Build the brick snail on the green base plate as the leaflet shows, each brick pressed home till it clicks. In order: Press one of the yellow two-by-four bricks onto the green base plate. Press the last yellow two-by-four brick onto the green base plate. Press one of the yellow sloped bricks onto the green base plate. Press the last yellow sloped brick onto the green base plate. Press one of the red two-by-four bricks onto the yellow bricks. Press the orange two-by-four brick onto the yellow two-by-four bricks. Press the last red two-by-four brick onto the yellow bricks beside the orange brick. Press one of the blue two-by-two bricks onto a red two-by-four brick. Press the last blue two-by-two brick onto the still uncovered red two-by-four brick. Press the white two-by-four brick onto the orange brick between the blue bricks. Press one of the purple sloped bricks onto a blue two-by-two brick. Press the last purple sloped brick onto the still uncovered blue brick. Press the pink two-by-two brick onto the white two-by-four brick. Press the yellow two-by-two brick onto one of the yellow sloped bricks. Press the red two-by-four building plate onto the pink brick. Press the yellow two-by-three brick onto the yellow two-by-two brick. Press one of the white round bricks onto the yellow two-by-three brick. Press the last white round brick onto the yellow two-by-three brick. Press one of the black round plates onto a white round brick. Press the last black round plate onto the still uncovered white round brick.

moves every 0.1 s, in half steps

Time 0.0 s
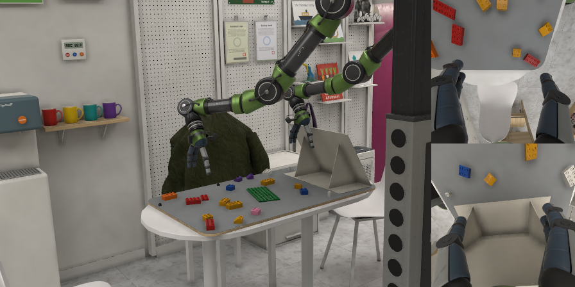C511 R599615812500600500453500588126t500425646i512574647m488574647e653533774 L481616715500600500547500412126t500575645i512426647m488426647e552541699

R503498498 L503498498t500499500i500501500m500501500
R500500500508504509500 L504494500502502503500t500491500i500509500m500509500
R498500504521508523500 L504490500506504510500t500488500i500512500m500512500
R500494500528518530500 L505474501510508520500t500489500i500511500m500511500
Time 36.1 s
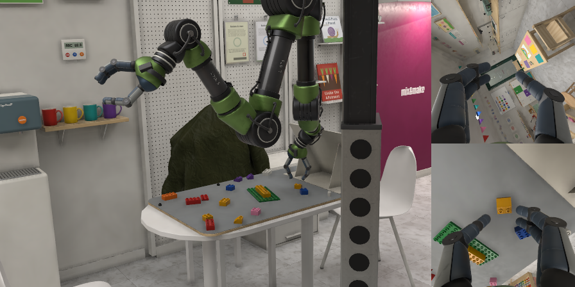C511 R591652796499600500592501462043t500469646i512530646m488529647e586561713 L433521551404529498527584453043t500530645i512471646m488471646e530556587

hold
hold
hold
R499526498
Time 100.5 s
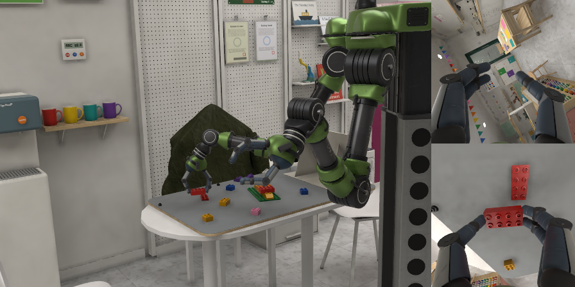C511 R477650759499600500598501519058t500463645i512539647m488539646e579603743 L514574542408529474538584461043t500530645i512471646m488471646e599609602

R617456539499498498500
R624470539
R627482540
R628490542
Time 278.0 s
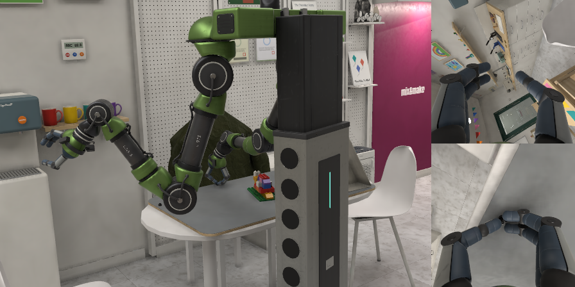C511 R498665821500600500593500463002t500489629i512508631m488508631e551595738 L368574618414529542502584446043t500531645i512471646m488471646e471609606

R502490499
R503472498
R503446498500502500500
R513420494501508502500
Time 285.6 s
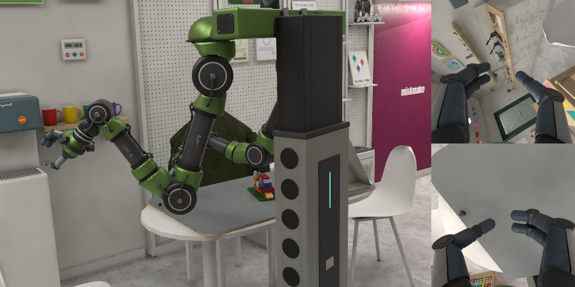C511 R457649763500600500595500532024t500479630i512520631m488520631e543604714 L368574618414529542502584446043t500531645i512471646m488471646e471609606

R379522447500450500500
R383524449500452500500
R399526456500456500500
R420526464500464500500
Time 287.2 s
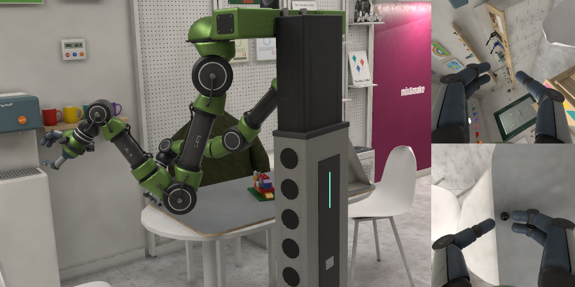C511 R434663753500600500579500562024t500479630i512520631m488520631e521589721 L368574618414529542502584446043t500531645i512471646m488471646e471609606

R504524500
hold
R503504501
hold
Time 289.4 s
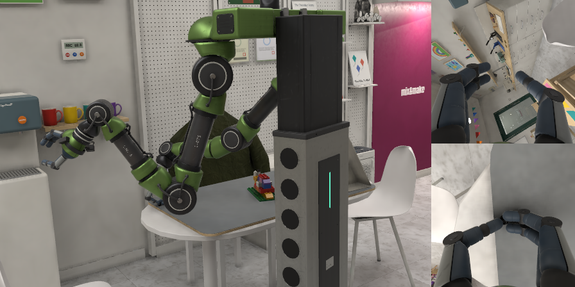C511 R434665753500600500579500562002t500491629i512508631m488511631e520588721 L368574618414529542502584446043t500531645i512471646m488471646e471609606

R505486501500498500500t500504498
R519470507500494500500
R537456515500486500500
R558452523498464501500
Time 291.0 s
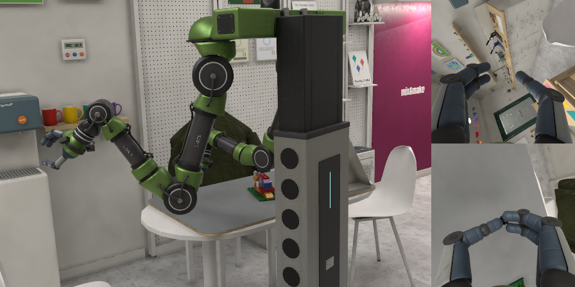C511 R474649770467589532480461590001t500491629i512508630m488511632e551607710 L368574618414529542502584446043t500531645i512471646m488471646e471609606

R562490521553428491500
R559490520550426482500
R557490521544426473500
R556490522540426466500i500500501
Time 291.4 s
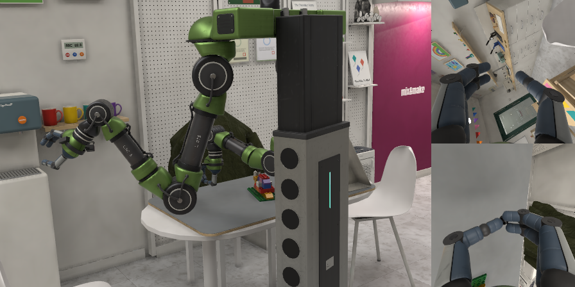C511 R483647774458581541445442560001t500491629i512508630m488511632e558610704 L368574618414529542502584446043t500531645i512471646m488471646e471609606

R553490522534426460500
R553490522529426455500
R554490523523428449500
R557488524515430444500
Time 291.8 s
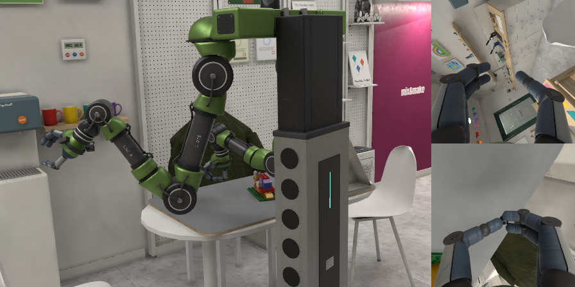C511 R492646778461584538415451520001t500491629i512508631m488511632e560611702 L368574618414529542502584446043t500531645i512471646m488471646e471609606

R560486527510434440500
R565486531499436437500
R572486534491440435500
R579484538477442439500
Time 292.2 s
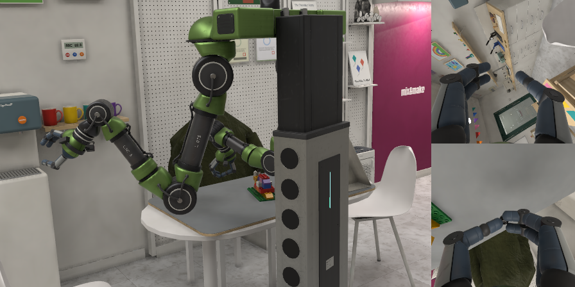C511 R502644783479594528403483484001t500491629i512508631m488511631e557610706 L368574618414529542502584446043t500531645i512471646m488471646e471609606

R589484542468446443500
R595484545465442453500
R600484545470436467500
R598486541480426479500
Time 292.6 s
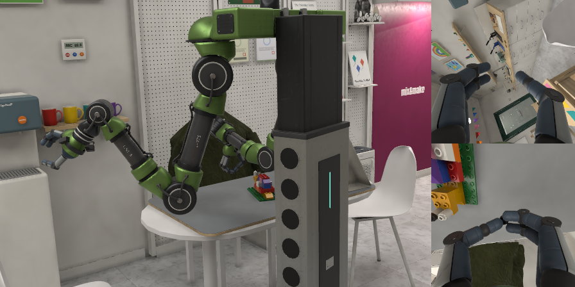C511 R517642789500600507411503454001t500491629i512508631m488511631e555608712 L368574618414529542502584446043t500531645i512471646m488471646e471609606

R596486538491416489500
R594490536499410494500
R592492536503410498500
R582498532503418498500
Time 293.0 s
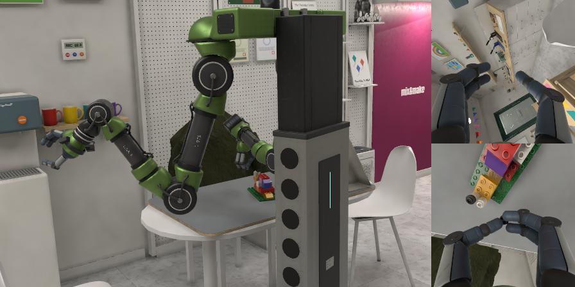C511 R533640796502600503444504417001t500491629i512508631m488511631e563610708 L368574618414529542502584446043t500531645i512471646m488471646e471609606

R568504527504430500500
R544506518504452500500
R524504509
hold
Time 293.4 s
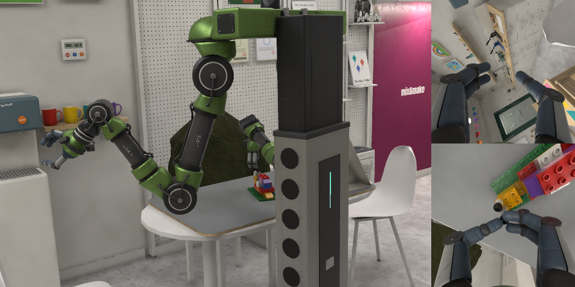C511 R541641799501600505472505404001t500491629i512508631m488511631e568612704 L368574618414529542502584446043t500531645i512471646m488471646e471609606

hold
R502498499
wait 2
R502500499497500499500
R502502499
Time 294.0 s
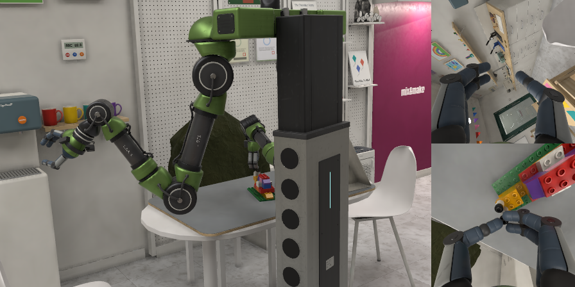C511 R541641799501600506473506404001t500491629i512508631m488511631e568612703 L368574618414529542502584446043t500531645i512471646m488471646e471609606

R503506498
R503506498
hold
R502502499
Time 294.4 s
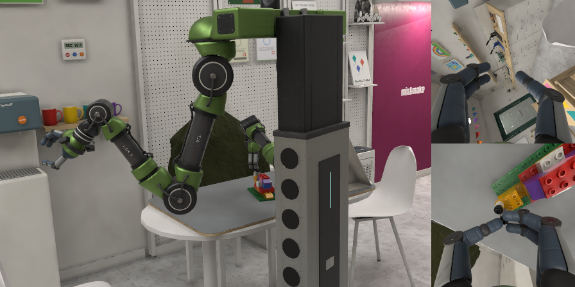C511 R542642799502600505473505404001t500491629i512508631m488511631e568612704 L368574618414529542502584446043t500531645i512471646m488471646e471609606

hold
hold
hold
R503502501
R503504501
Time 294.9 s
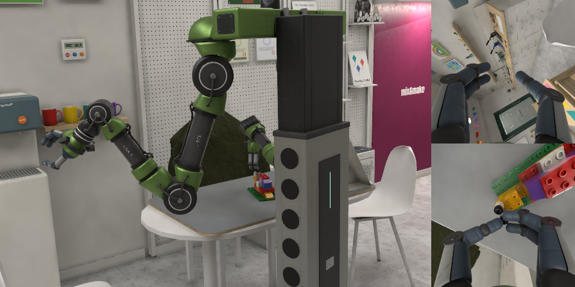C511 R542642799502600505473505404001t500491629i512508631m488511631e568612703 L368574618414529542502584446043t500531645i512471646m488471646e471609606

R503508501
R503508501
R502512499
R503514498
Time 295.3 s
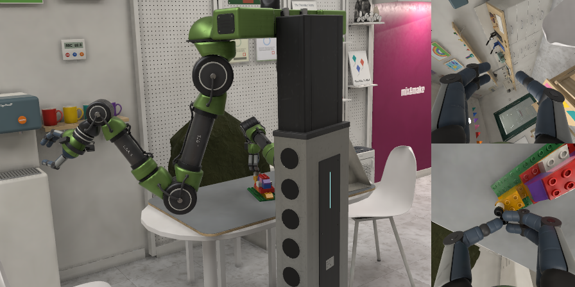C511 R542644800502600505473505404001t500491629i512508631m488511631e568612703 L368574618414529542502584446043t500531645i512471646m488471646e471609606

R502518496
R502520496
hold
hold
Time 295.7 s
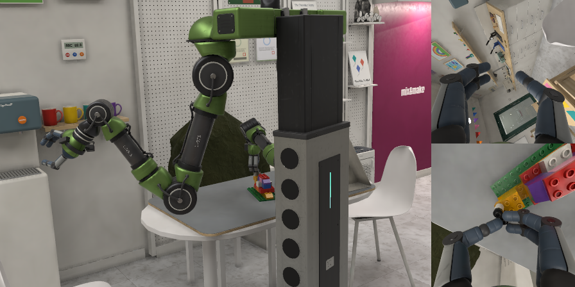C511 R542645800501600505473506404002t500491629i512508631m488511631e569612703 L368574617414529542502584446043t500531645i512471646m488471646e471609606

R503508498
R502502499
R502500499
hold
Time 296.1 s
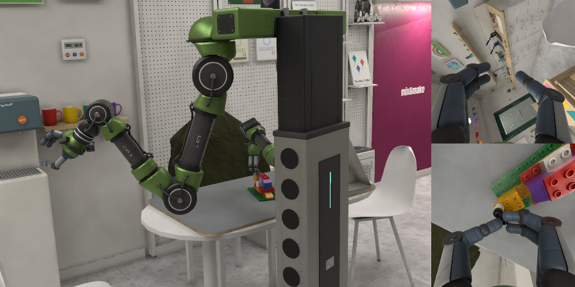C511 R542645800502600505473505404002t500491629i512508631m488511631e568612703 L368574618414529542502584446043t500531645i512471646m488471646e471609606

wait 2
R502500499t500502499m500497499
R502498499t500500499m500499500
Rt500498500i500502500m500502500
Rt500497500i500503500m500503500
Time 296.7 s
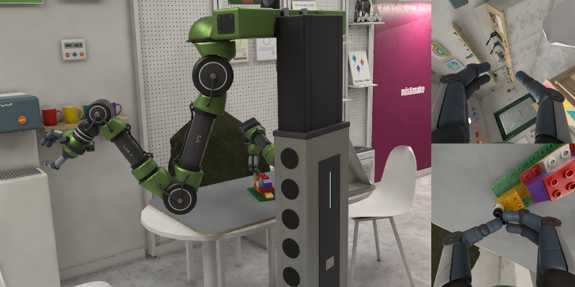C511 R542645800502600505473505404003t500490629i512508631m488512631e568612703 L368574618414529542502584446043t500531645i512471646m488471646e471609606

Rt500495500i500505500m500505500
Rt500492501i500511500m500509500
Rt500492500i500512499m500510499
Ri500512499m500509499
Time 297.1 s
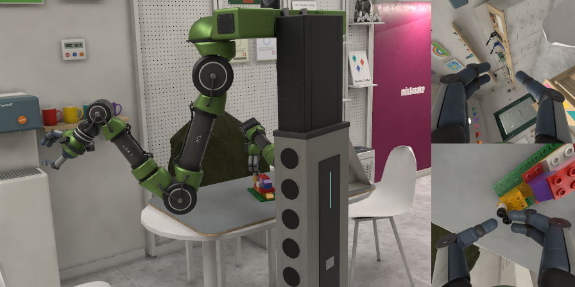C511 R542645800502600505473505404021t500482629i512518630m488520630e568612703 L368574618414529542502584446043t500531645i512471646m488471646e471609606

Rt500497500i500505500m500502500
R502500499500504500500t500498500i500501500
R503500501500512500500i500498500m500497500
R503498501500520500500i500498500m500498500
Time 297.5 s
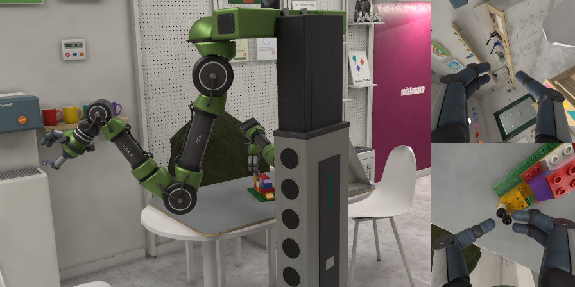C511 R542645800502600504470505405025t500479629i512521630m488521630e568612703 L368574618414529542502584446043t500531645i512471646m488471646e471609606

R503498501500526500500
R502498499500522500500
R502498499500514500500
hold
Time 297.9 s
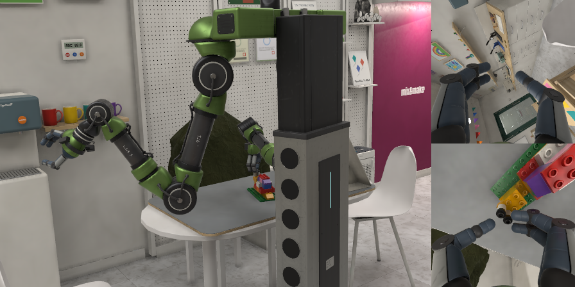C511 R542644800502600504460505409024t500479629i512520630m488520630e567611705 L368574618414529542502584446043t500531645i512471646m488471646e471609606

hold
hold
R501472495t500495500i500505500m500504500
R506442487t500487501i500513501m500513501
R512414465498500501500t500483508i500517508m500517508
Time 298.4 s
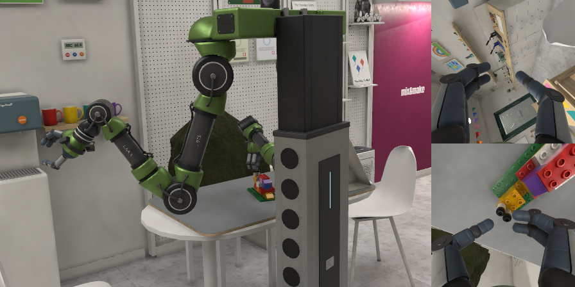C511 R542641799502600504459505409032t500475629i512524631m488524631e567611705 L368574618414529542502584446043t500531645i512471646m488471646e471609606

R519402442497500502500i500514508m500514508
R525408414495500503500t500492506
R530420400493500504500
R532436399
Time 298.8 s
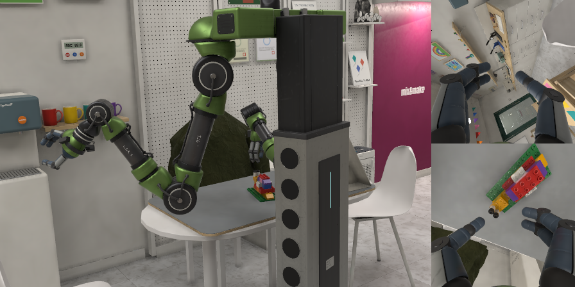C511 R546626787501600503459503409060t500461637i512538638m488538639e569612701 L368574618414529542502584446043t500531645i512471646m488471646e471609606

R528450411494500501500
R519468439
hold
hold
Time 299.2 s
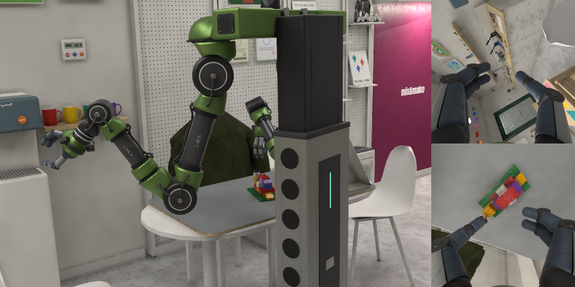C511 R549620776500600501459501409060t500461637i512538639m488538639e571613695 L368574618414529542502584446043t500531645i512471646m488471646e471609606

hold
hold
hold
R502474499
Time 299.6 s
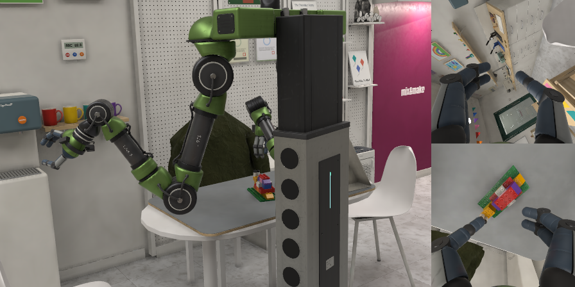C511 R549620776500600500459500409060t500461637i512538639m488538639e571613695 L368574618414529542502584446043t500531645i512471646m488471646e471609606

R502446499
R502412499
R502396499
R502400499504500500500
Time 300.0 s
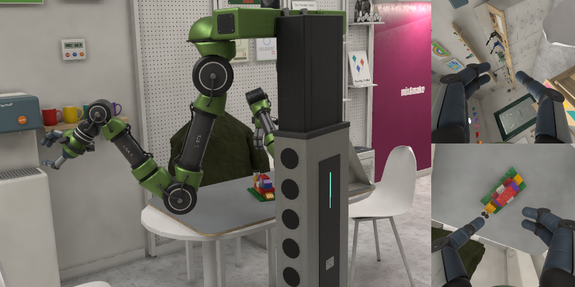C511 R549608776500600500459500409060t500461637i512538639m488538639e568612703 L368574618414529542502584446043t500531645i512471646m488471646e471609606

R502418499509498499500
R502438499511496498500
R502456499512496500500
R502472499
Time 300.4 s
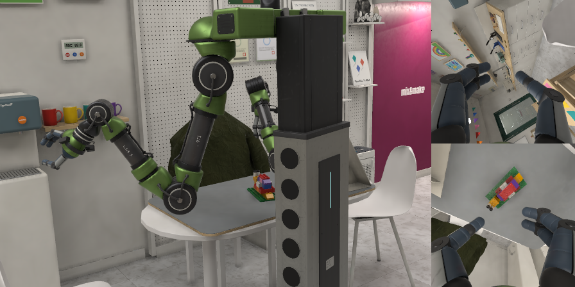C511 R549596776500600506460505408060t500461637i512538639m488538639e564610709 L368574618414529542502584446043t500531645i512471646m488471646e471609606

R502484496
hold
hold
hold
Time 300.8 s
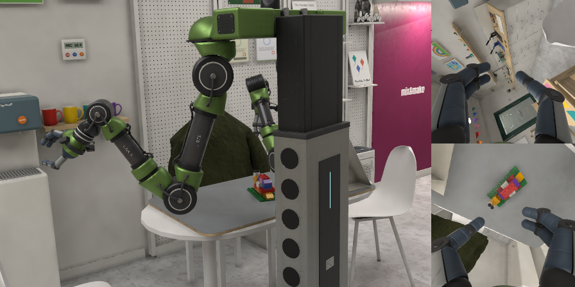C511 R549595776500600508461507408060t500461637i512538639m488538639e564610710 L368574618414529542502584446043t500531645i512471646m488471646e471609606

hold
hold
hold
hold
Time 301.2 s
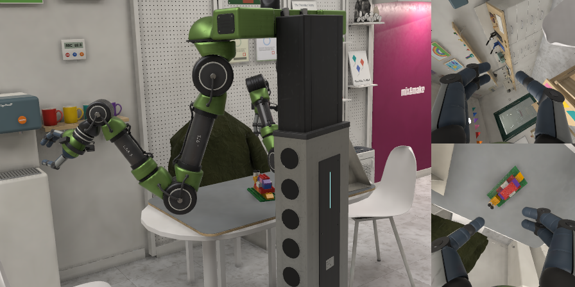C511 R549595776500600507461507408060t500461637i512538639m488538639e564610710 L368574618414529542502584446043t500531645i512471646m488471646e471609606

hold
hold
hold
hold
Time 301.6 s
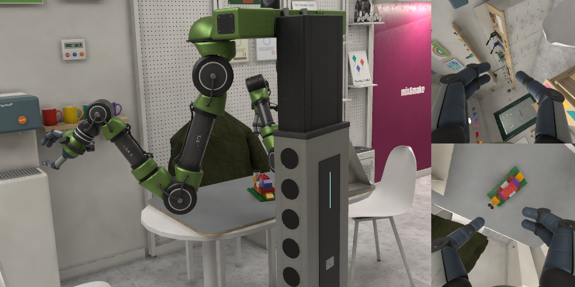C511 R549595776500600507461507408060t500461637i512538639m488538639e564610710 L368574618414529542502584446043t500531645i512471646m488471646e471609606

done
